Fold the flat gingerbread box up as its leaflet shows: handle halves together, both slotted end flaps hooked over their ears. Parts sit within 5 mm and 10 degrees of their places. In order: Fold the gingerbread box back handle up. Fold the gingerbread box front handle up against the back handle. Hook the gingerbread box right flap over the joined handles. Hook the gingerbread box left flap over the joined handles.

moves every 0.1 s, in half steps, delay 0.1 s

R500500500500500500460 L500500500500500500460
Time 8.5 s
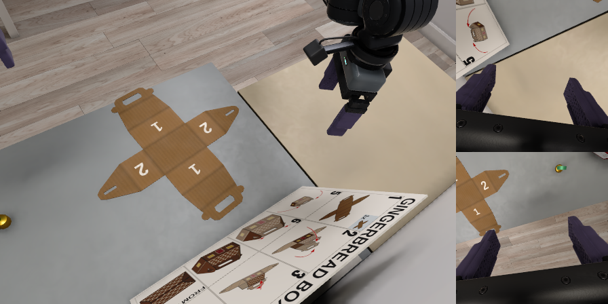C559 R426593327507600497411505455094e367502373 L562619345498600499500501600094e546590430

R504504505499506498460 L504508499498510494460
R508510512501514496460 L509524495493524485460
R513518521502518493500 L511538494491538478500
R519522526501520491460 L513546494491552471500
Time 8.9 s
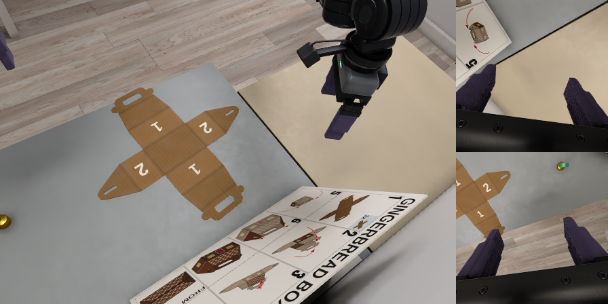C559 R427594328509600497408507461075e366503374 L563622344506600495513504599092e546591432

R524524528501520489462 L513546489492560469460
R526526528500518487500 L511544488496564468460
R527528525500512485500 L508540487500566468462
R529528524500506485500 L505536488503568470500
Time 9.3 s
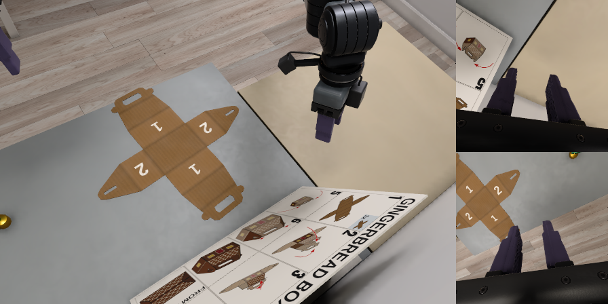C559 R432600334517598496405515474030e363506376 L565632342525595483558499582034e550597439

R531528524497502484500 L502534487505568471500
R532528521497498484500 L500532487509570470500
R533528519497494484500 L498528486514572470500
R536528520496490482500 L496524487514572470500
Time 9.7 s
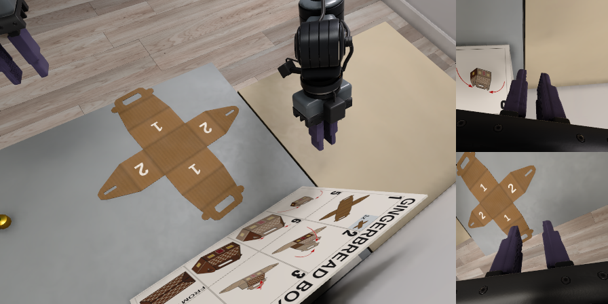C559 R439606339528596494407526474030e362507377 L566640339535590473589477539017e556598443

R537528518495488483500 L493520485516574472500
R537528518495484483500 L490520488518574471500
R539528517492480482500 L489516487517576469500
R538528515490478482500 L489514487520578471500
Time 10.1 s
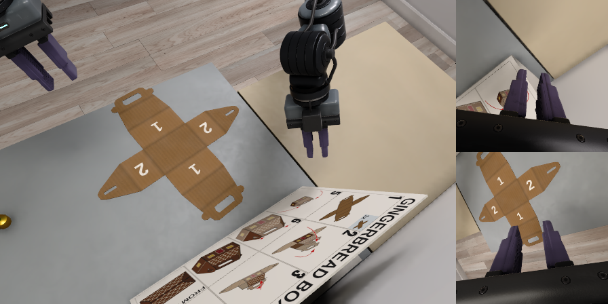C559 R448613343541591494414537463030e361511376 L564645336537585463587455482017e562596444

R529520512494484487500 L493508492516556478500
R511508503 L497502497506524492500
L497502499
R498500501500500500500
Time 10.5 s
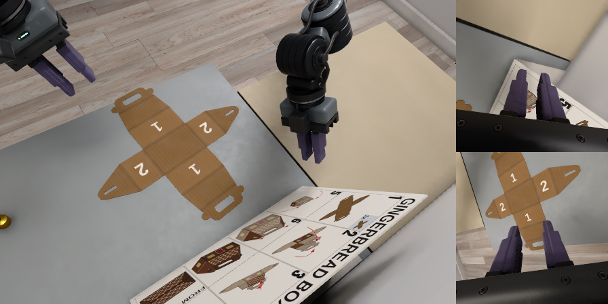C559 R453616345548587495421541454030e361515375 L562646334534584458569447451017e567592443

R500500500
hold
R505504503497496499500 L497500499503506497500
R521514506494486494500 L492502494510536484500
R537524509489476487500 L488504489516568472500
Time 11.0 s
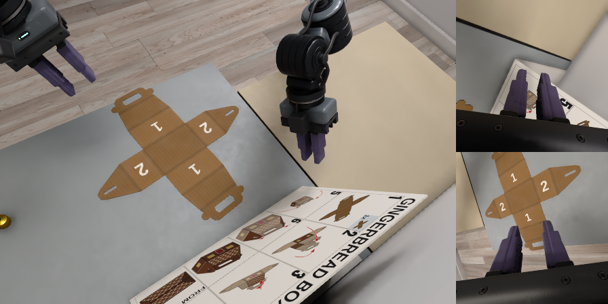C559 R453617345549587495422541453030e361515375 L562646334534584458568447449017e566592442

R545528511487470485500 L488504489519580469500
R543528509485468486500 L484504488517582469500
R542526507485466486500 L480502492517584469500
R542526506483466487500 L481500493517586469500
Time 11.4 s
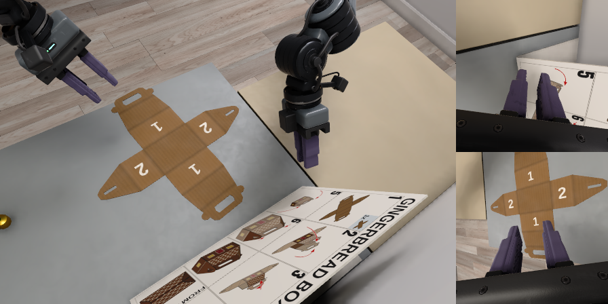C559 R463623348559581499442542431030e363527369 L558647331526583450507447416017e575583438

R543524503481466487500 L483498493516586470500
R545524502481464487500 L482496495511588469500
R544524501480462490500 L480492498509588470500
R542524499478462490500 L483492499508588472500
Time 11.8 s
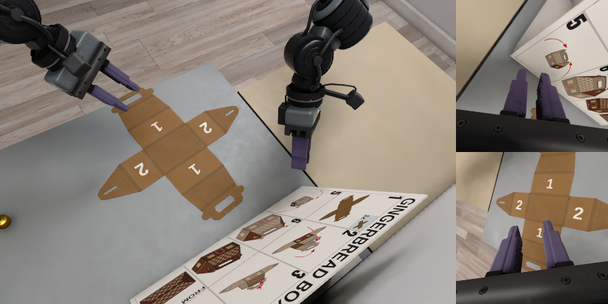C559 R473629348566575506468536412030e366541366 L554647330511583446440462430017e581572435

R543522497478462490500 L482490497504590473500
R542522495477462493500 L482488502502592474500
R542522493477460495500 L483486505498592475500
R541520491478460497500 L485484507495592478500
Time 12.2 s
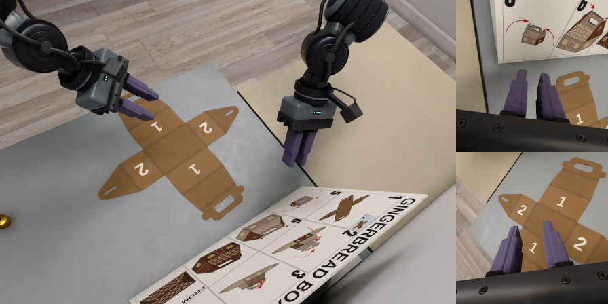C559 R483634347568572513498520402030e372554363 L550644330491585448403481487017e585562433

R543518490478458497500 L486482509492594482500
R541518489479460498500 L486482509491590484500
R532514488483466499500 L488484510490574488500
R522510491487474500500 L490486509492556494500
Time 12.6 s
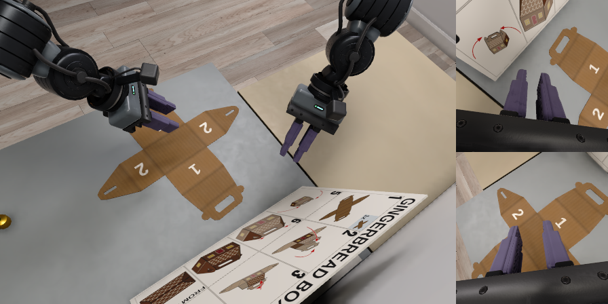C559 R491638345565573521525505403030e380563359 L548641332471584455412495547017e586555431

R511506496494486500500 L496494506495530497500
R504502499 L499498503
hold
hold
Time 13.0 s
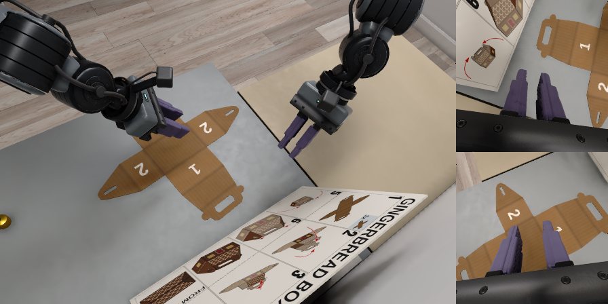C559 R494639344562574525538500407030e386566356 L546639334462584460427500569017e586552430

B500498498
B502489490
B505476477
B507468468
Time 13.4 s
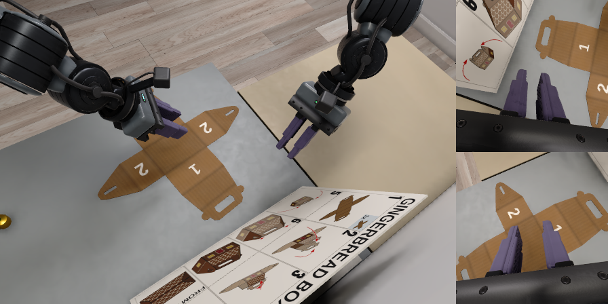C559 R492639343563574524536500407030e383566356 L544640332462584461428500569017e585552427

B507470471
B504483484
hold
hold
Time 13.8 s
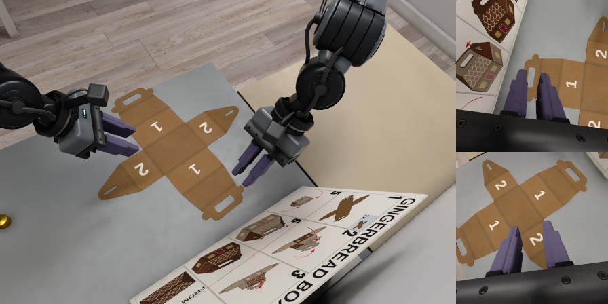C559 R472639332564574519528500404030e366565355 L523639317459583464434500575017e573552410

hold
hold
hold
hold
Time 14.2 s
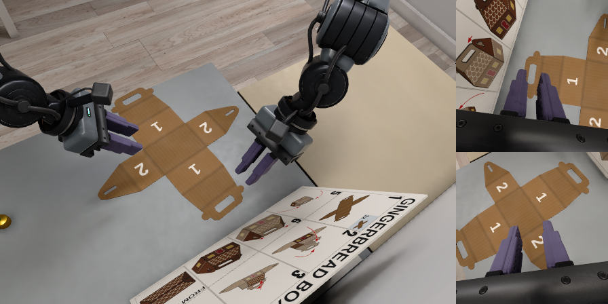C559 R474639333564574519529500404030e367566355 L525639318459584463433500575017e573552410

hold
hold
R500524500 L493522492501500497500
R501550497 L486548481503500497500
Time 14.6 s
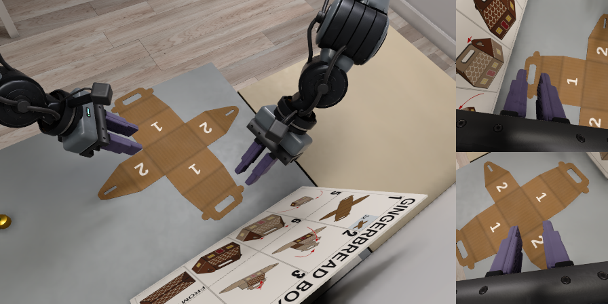C559 R474640333564574519529500404030e367566355 L525640318459584464433500574017e572553409

R501570497 L479570479505500496500
R503582497 L483582478504500494500
R501576497 L489576485
R499560498 L493560492501500497500
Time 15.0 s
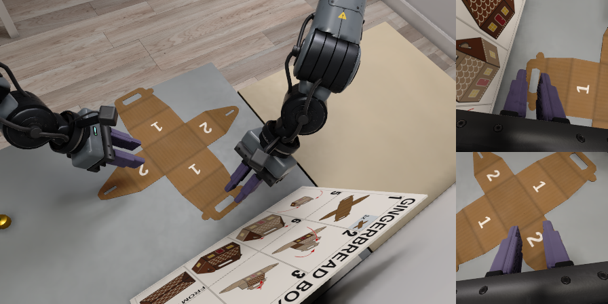C559 R474654332564574519529500404030e371572356 L521654314462586466434499575017e559559404

R501544497 L499546496
R502534499 L499536498
R500524500 L500528500
R500518500 L500520500
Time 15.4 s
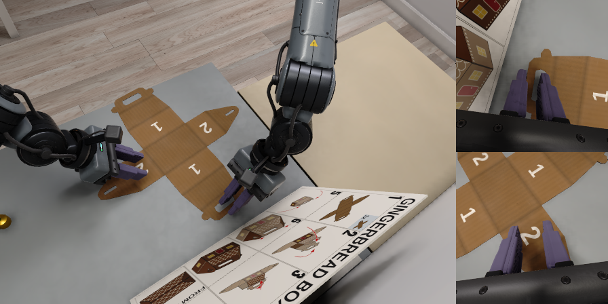C559 R474665332564574519529500404030e375577356 L521665312462587467434499575017e547566402

L500510500
hold
hold
R500504500 L501500497
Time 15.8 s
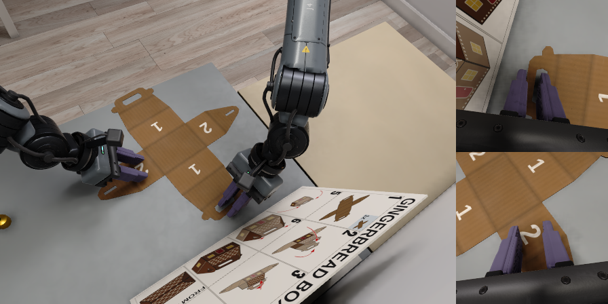C559 R474667332564574519529500404030e376578356 L520668313462587467434500575017e543568402

hold
R500506500 L501500497500500500497
hold
L500500500
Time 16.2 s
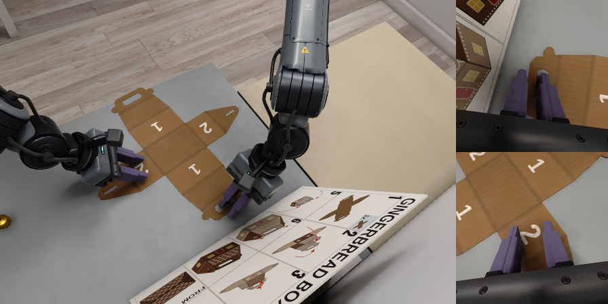C559 R474667332564574519529500404030e376578356 L521668312462587467434500575017e542568402

hold
hold
L501500502500500500497
hold
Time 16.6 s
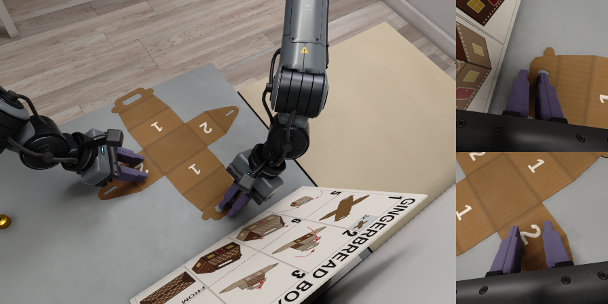C559 R474667332564574519529500404030e376578356 L521668312462587467434500575014e542568402

L500500500500500500497
hold
hold
L501498502497500499500
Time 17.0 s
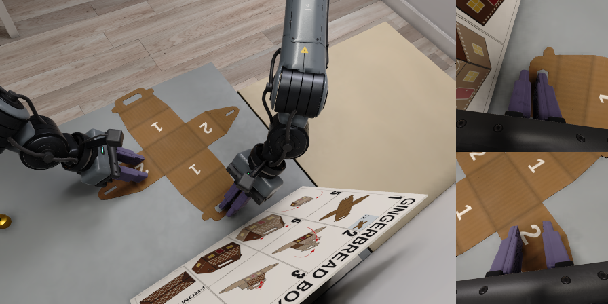C559 R474667332564574519529500404030e376578356 L521668312463587467434500575011e542568402

L501492502494500496500
L499482503488500489500
L499470503479500481500e582490526
L497460505476502478500e575496533
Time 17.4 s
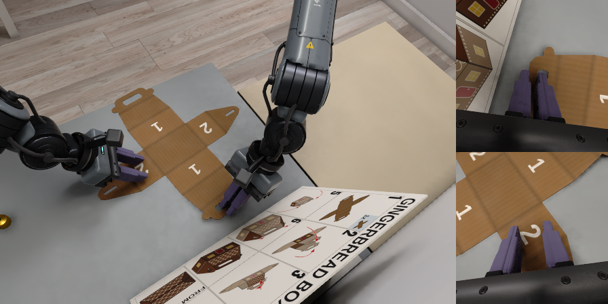C559 R475667332564574519529500404030e376578356 L520666312467586462434507574011e551567404

L494460508474502477500e561492527
L492462509474500477500
L491460511474500477500
L487462512474500479497
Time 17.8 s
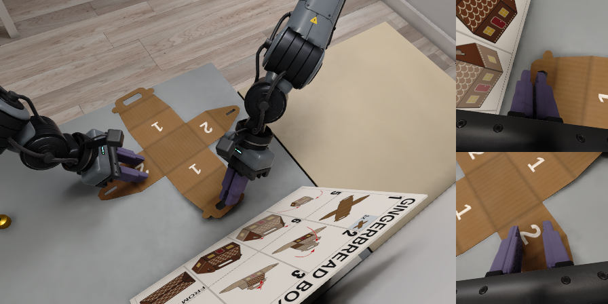C559 R475667332564574519529500404030e376578356 L519657314482582445438534571007e565564410

L488474510483500487500
L496492506
hold
R500500500500500500500 L500500500
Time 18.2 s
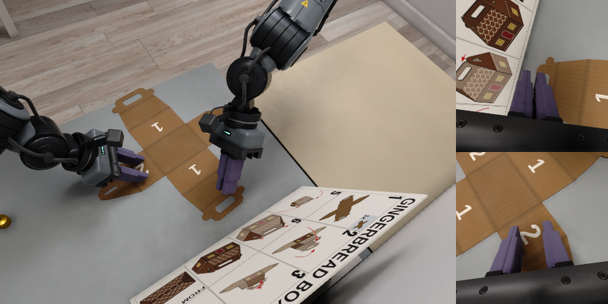C559 R475667332565574519529500404030e376578356 L518651316491575435442549565007e569562411

hold
hold
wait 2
R500504500 L502504499506500504518
R499506503499502503500 L503506497512500511500
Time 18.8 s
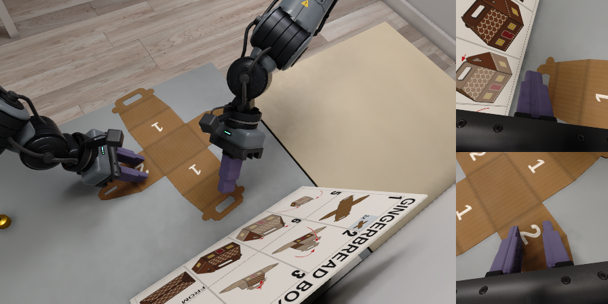C559 R475667332565574519529500404030e376578356 L518651316490576436442548566000e569562411

L504510494518500515500
L506514494521500519500
L506516494524500522500
L509518495524500522500
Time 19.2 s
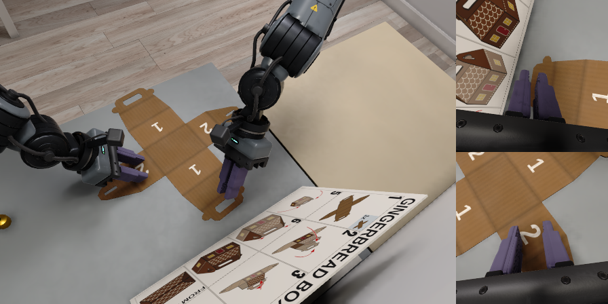C559 R475667332564574518528499404030e376578356 L518653314482581445437534570018e567563410

L506522494523500520500
L507528496523500520500
L503534497518500517500
L504540499514500512500
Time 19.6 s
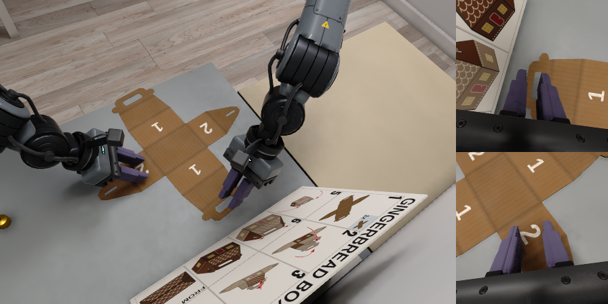C559 R475667332564574519528499404030e376578356 L520658313468586460434510574018e559564406

L502538499
L502530499503500501500
L503526501
L500518500
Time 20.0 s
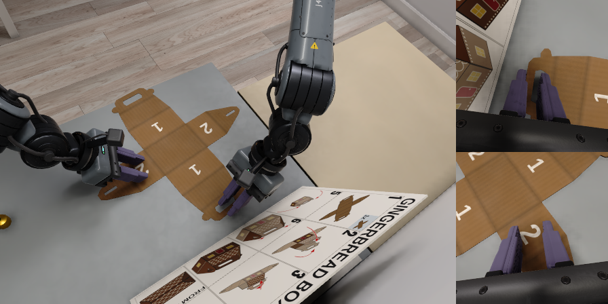C559 R475667332564574518528499404030e376578357 L521666312463587466434500575018e545568402

L500510500
L502508499500500500500
hold
hold
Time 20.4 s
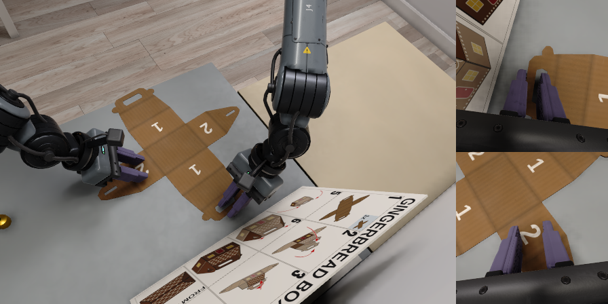C559 R475667332564574518528499404030e376578357 L521668312462587467434500575017e540569402

L501508502499500498497
hold
hold
hold
